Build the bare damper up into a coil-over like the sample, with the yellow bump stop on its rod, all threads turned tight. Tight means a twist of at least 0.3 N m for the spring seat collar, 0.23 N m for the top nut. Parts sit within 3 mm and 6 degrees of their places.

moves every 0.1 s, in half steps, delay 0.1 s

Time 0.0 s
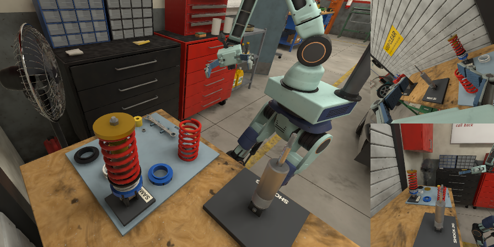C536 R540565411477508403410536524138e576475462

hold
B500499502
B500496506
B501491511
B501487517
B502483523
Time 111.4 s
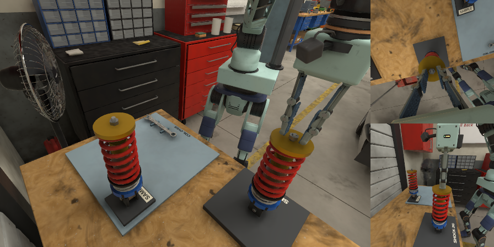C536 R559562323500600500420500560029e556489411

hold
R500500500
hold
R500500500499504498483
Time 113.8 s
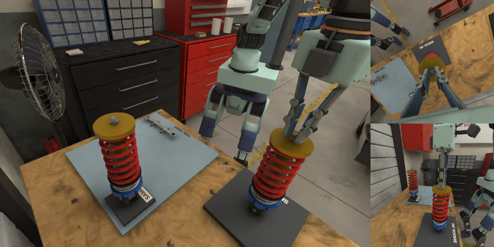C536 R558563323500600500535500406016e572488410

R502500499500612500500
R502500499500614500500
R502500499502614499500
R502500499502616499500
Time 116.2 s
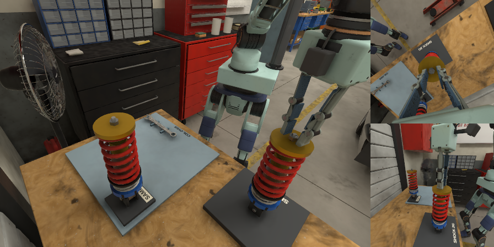C536 R558563322500600500560500420028e571488410

R500500500500384500500
R502500499500386500500
R502500499500384500500
R501500502498382501500
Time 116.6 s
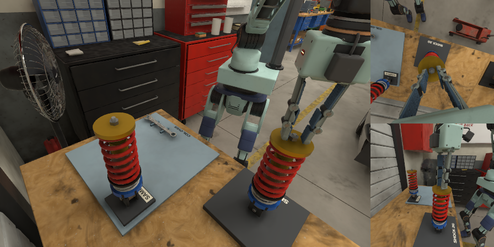C536 R559563322500600500599500484028e568488410

R501500502498386501500
R503500501500384500500
R500500500500384500500
R501502502500384500500
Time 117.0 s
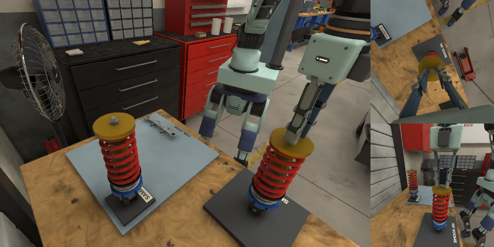C536 R559563322500600500568500574029e563488410

R501500502500386500500
R499500503500384500500
R499500503500386500500
R499500503500382500500
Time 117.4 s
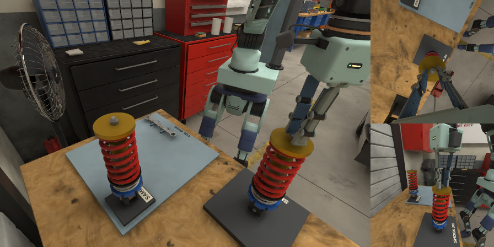C536 R559563323500600500499500600029e560488411

R498500501500384500500
R498500501499384498500
R498500501499412498500
R500500500498456501500
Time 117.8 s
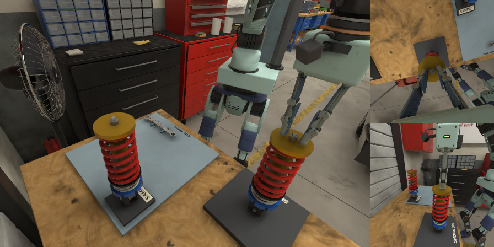C536 R559563323500600500420500561029e555489411

hold
R502500499500500500500
hold
hold
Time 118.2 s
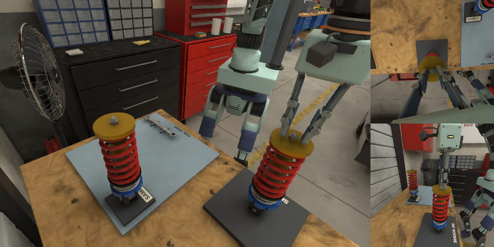C536 R559563323500600500417500556029e555489411

R500500500500506500484
R500500500500518500500
R502500499500556500500
R502500499500594500500
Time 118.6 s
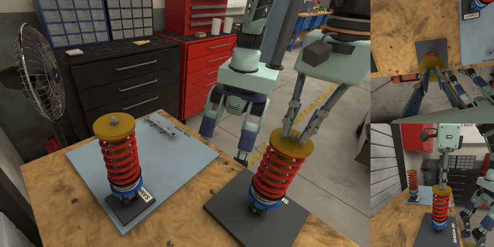C536 R559563323500600500430500571017e556489411

R502500499500612500500
R502500499500614500500
R502500496500614500495
R502500496500614500500
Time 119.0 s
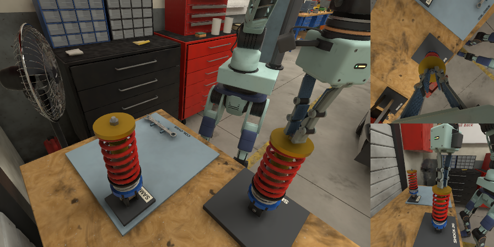C536 R559563323500600500508500600016e560488411

R502500496500614500500
R502500496500614500500
R501500494500614500500
R499500496500614500500
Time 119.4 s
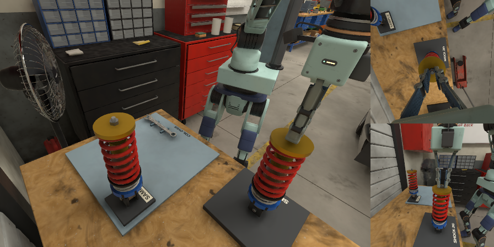C536 R559563323500600500581500559016e564488410

R499500496500616500500
R499500496500614500500
R499500496500614500500
R499500496500614500500
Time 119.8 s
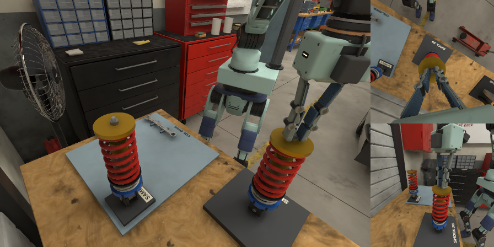C536 R558563323500600501599500488016e567488410

R499500496500616500500
R499500496498614501500
R499500498498614501500
R499500498500614500500
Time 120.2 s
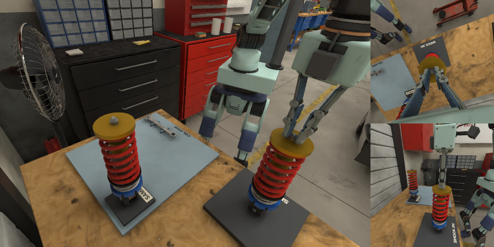C536 R558563323500600500555500417016e570488410

R499500498500616500500
R499500498500614500500
R501500497501614502500
R502500499501614502500
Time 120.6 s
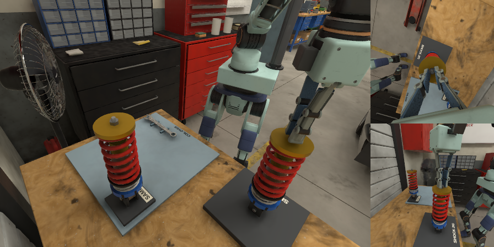C536 R558563323500600500472500404016e574488410

R502500499500616500500
R502500499500608500500
R502500499500566500500
R502500499500524500500
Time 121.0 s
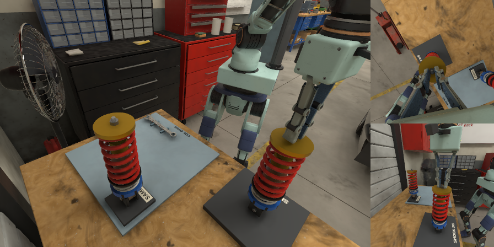C536 R558563323500600500412500453016e578489409

hold
hold
R502500499500498500512
hold
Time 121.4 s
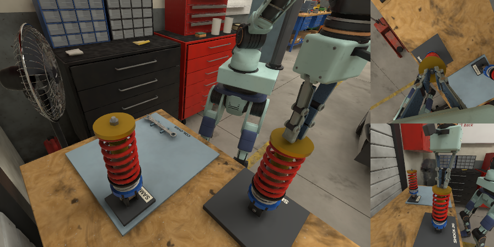C536 R558563323500600500410500457018e579489409

hold
R498500501
R498500501500492500500
R497500499500452500500
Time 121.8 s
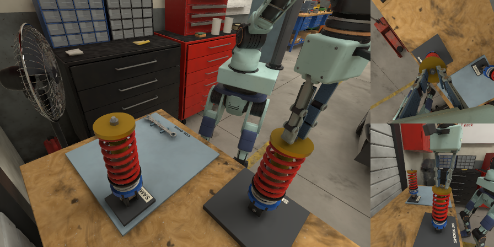C536 R558563323500600500411500455029e579489409

R497500499500408500500e490500500
R499500498500388500500
R499500498498386501500
R499500498497382499500
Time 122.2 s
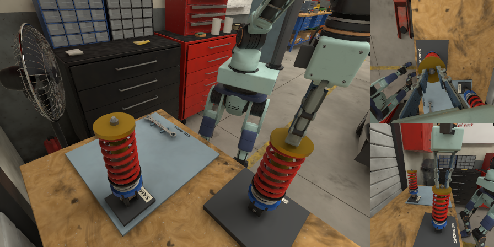C536 R558563323500600500457500410028e577489409

R500500500499382498500
R502500499500386500500
R501500497498386501500
R501500497498384501500
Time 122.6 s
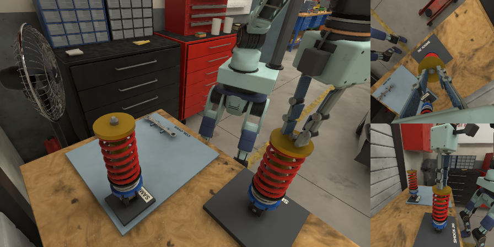C536 R558563322500600500542500409028e572488410

R500500500500384500500
R502500499500386500500
R502500499500384500500
R500500500500384500500
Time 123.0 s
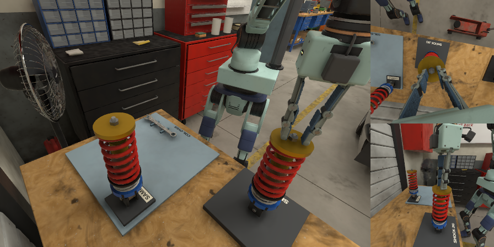C536 R558563322500600500596500473028e568488410

R501500502500384500500
R501500502498384501500
R501500502498386501500
R501500502500384500500
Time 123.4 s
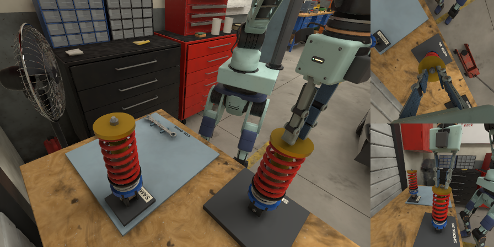C536 R559563322500600500582500557028e565488410

R500500500500384500500
R500500500500382500500
R501500502500386500500
R499500503500386500500
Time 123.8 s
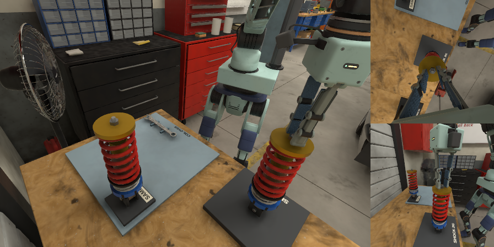C536 R559563322500600500509500600028e561488411

R499500503500384500500
R499500503500384500500
R498500501500394500500
R500500500499432498500
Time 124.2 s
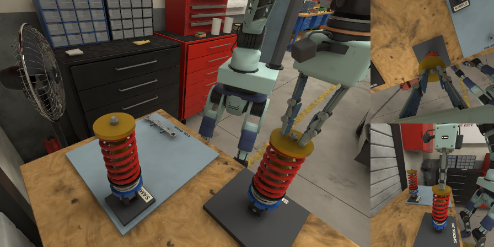C536 R559563323500600500431500572028e557489411

R500500500499474498500
R500500500500496500500
hold
R500502500500502500484
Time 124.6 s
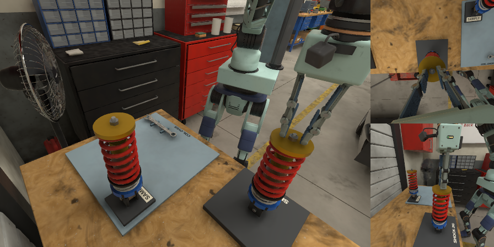C536 R559563323500600500417500556028e555489411

R500500500500506500500
R500500500500518500500
R502500499500556500500
R502500499500594500500
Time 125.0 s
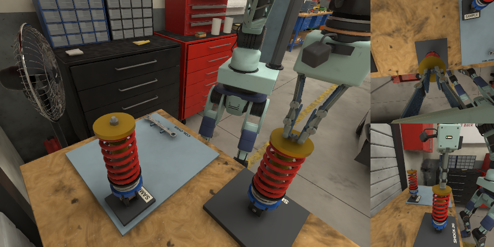C536 R559563323500600500431500572016e556489411

R502500499500610500495
R502500499500614500500
R502500496502616499500
R502500496502614499500
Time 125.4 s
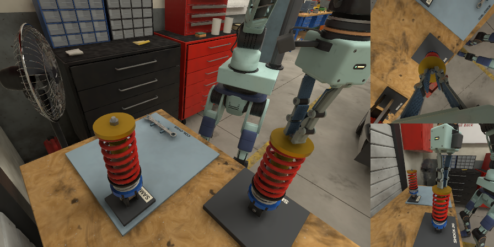C536 R559563323500600500497500600016e559488411

R502500496500616500500
R502500496500614500500
R501500494500614500500
R501500494500614500500
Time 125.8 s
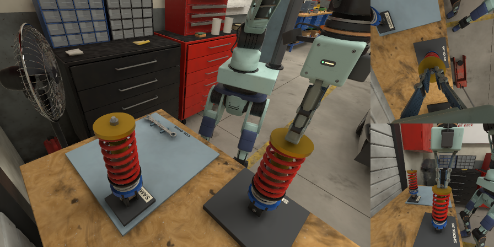C536 R559563323500600500581500559016e564488410

R501500494500614500500
R499500496500614500500
R499500496500616500500
R499500496500614500500
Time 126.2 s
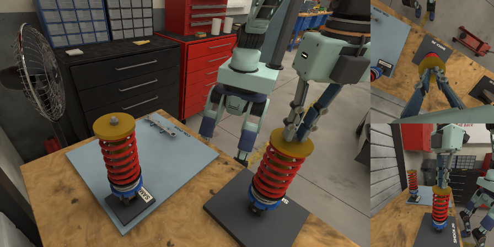C536 R558563323500600500599500488016e567488410

R499500496500616500500
R499500496500616500500
R499500496500614500500
R499500498500612500500
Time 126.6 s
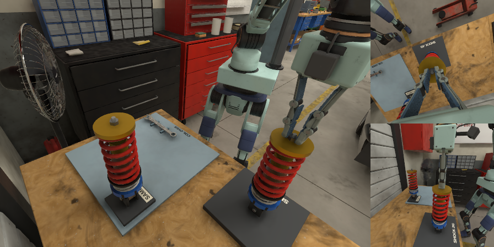C536 R558563323501600500546500411016e571488410

R499500498501616502500
R499500498501616502500
R499500498501612502500
R502500499500614500500
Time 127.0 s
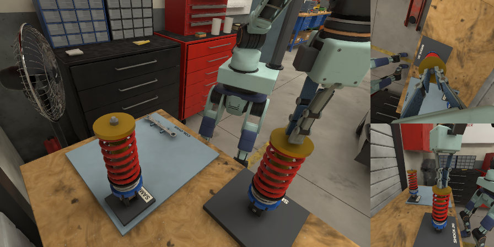C536 R558563323500600500473500404016e574488409

R502500499500616500500
R502500499500606500500e524506496
R502500499500568500500
hold
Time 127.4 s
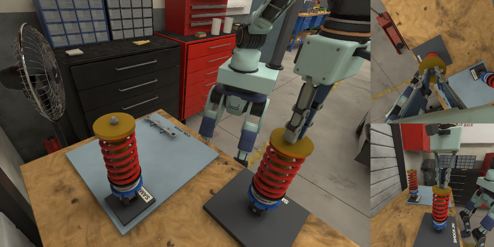C536 R558563323500600500412500453016e578489409

hold
hold
R502500499500500500512
hold
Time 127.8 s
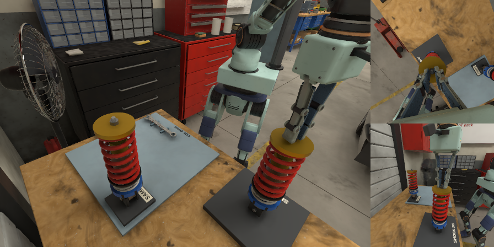C536 R558563323500600499410500457017e579489409

R500500500
hold
R498500501500474500500
R500500500500430500500
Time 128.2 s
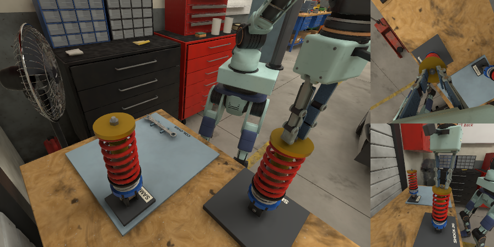C536 R558563323500600500413500451028e579489409

R497500499500400500500
R497500499498390501500
R499500498498390501500
R499500498498388501500
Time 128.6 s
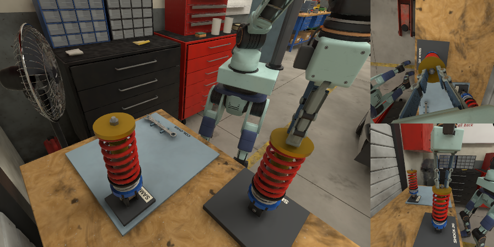C536 R558563323500600500473500404028e575488410

R499502498500388500500
R499500498500386500500
R501500497498388501500
R502500499498390501500
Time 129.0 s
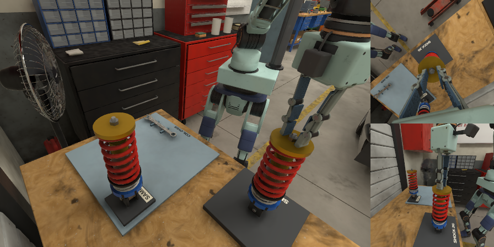C536 R558563322500600500555500416028e571488410

R502500499500390500500
R500498500500388500500
R502500499500390500500
R503500501500390500500
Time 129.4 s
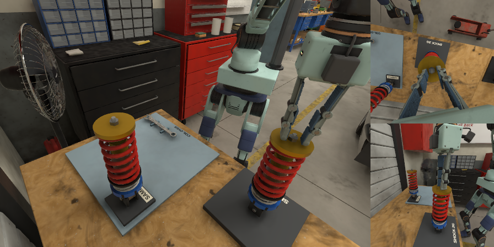C536 R558563322500600500597500475028e568488410

R500500500500390500500
R501500502500390500500
R501500502500390500500
R501502502500388500500
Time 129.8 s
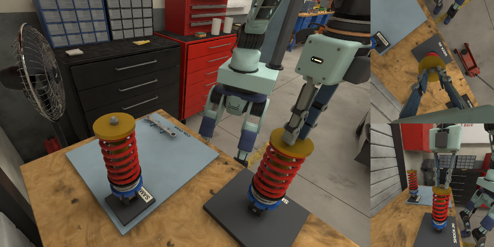C536 R559563322500600500577500563028e564488410

R500502500500390500500
R501500502499390498500
R501500502499414498500
R498500501498458501500
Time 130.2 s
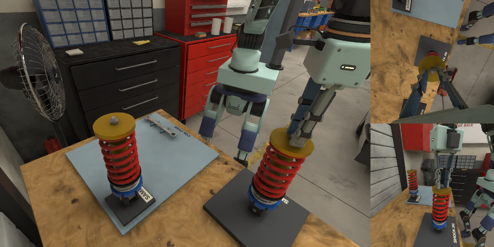C536 R559563322500600500512500599028e560489410

R500500500
R502498499500500500500
R500500500
hold
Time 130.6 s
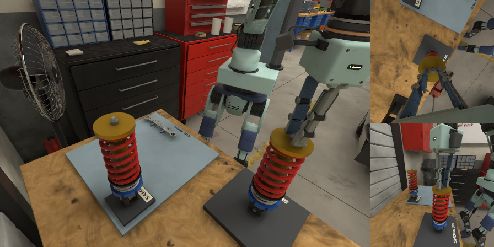C536 R559563322500600500507500600028e560488411

R500500500500504500471
R500498500500508500500
R500500500500534500500
R500500500500576500500
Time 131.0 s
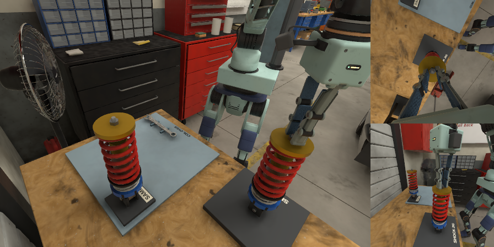C536 R559563323500600500513500599017e560488411

R499500496500602500500
R499500496500610500500
R499500496500612500500
R499500496500612500500
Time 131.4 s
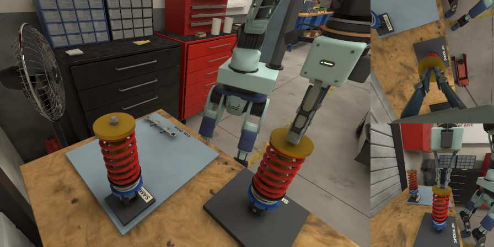C536 R559563322500600500583500555016e564488410

R499500496500612500500
R499500496500610500500
R499500496500608500500
R501500497500612500500
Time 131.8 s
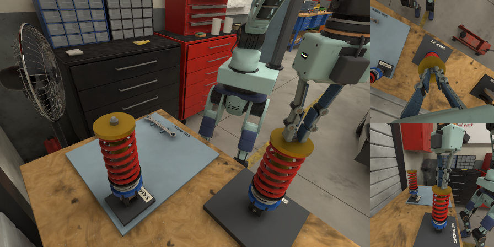C536 R558563322500600500599500485016e567488410

R499500498500610500500
R499500498500610500500
R501500497500610500500
R501500497502612499500
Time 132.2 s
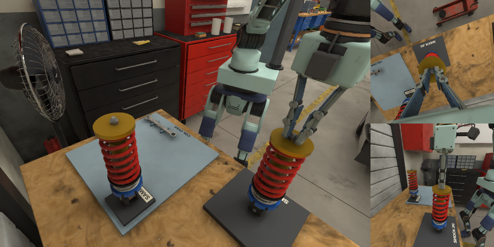C536 R558564323500600500556500417016e570488410

R501500497502612499500
R502500499500610500500
R502500499500588500500
R501500497500542500500
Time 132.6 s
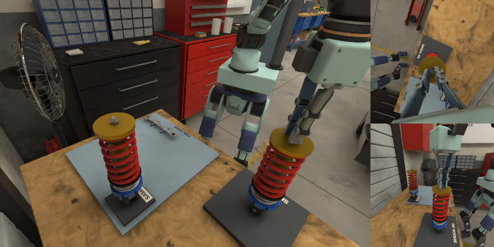C536 R558564323500600500477500403016e574488409

hold
hold
R502500496500546500500
R503500498500592500500
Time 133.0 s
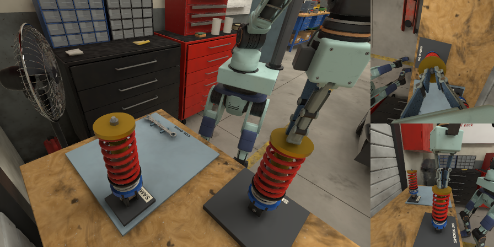C536 R558564323500600500455500411016e575488409

R503500498500610500500e527506497
R503500498500602500500
R503500498500568500500
hold
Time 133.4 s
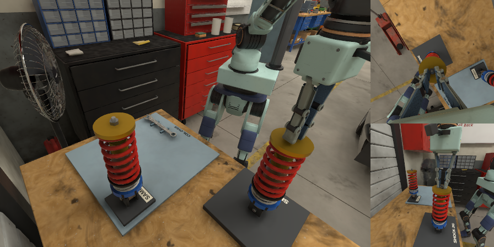C536 R558564323500600500409500458018e579489409

hold
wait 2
R500500500500502500518
hold
hold
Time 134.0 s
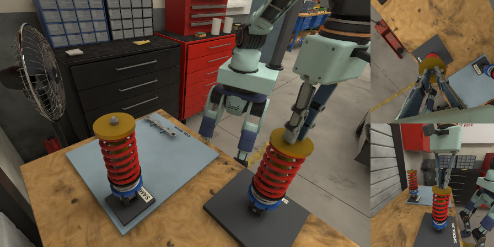C536 R558564323500600500409500460018e580489409

hold
R499496503
R501476504
R501454512
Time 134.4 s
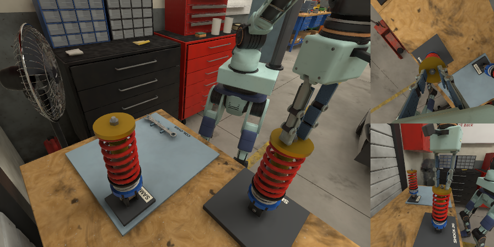C536 R558563323500600500408500460036e580489409

R501432531
R505422550
R507426570
R508436584
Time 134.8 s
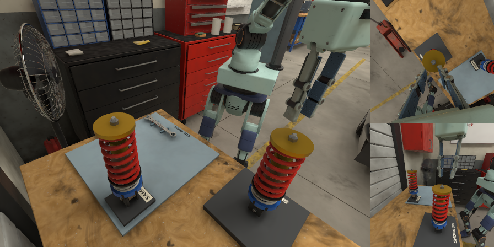C536 R559548331500600499408500460036e581478420

R509448585
R507460582503500501500
R505476564
R504486541
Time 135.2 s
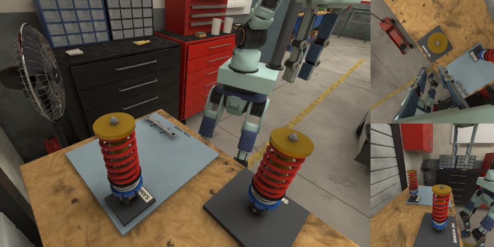C536 R561538347500600499408500460036e582469434

R502494518
hold
R500502500
hold
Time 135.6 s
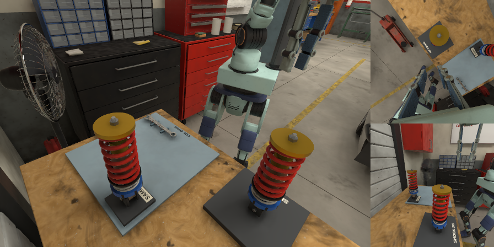C536 R561536353500600500408500460036e581466439

R500500500
hold
hold
hold
